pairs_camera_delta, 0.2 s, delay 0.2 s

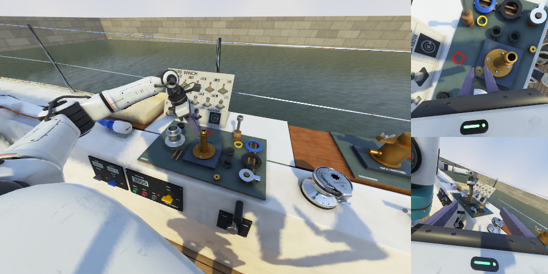R 355 226 74, -47 -52 72, 86 -46 22, 128. L -39 -27 645, 35 68 64, 13 64 -76, 25. Base. Head 33 40. Camera 495, 0 -76 -65

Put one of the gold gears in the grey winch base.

R: position x=+0 y=+0 z=+0 | L: position x=-19 y=+16 z=-24 rotation rx=+0.1 ry=+10.2 rz=+9.1 grip=-5 | head pan=-0.1 tilt=+0.0
